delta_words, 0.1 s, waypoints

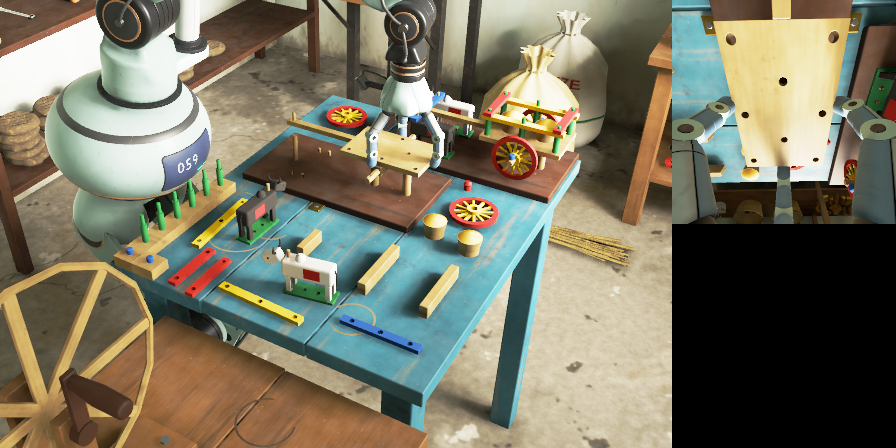R 119 742 1266, 0 100 1, 88 0 47, 113, tips 0 -67 147, 57 32 147, -53 30 148. Base. Camera 849, 0 58 81, 100 1 0

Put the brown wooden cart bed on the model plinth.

R down 8 tipnear 1 ccw 1 close 14t501515501i484487501m511492501
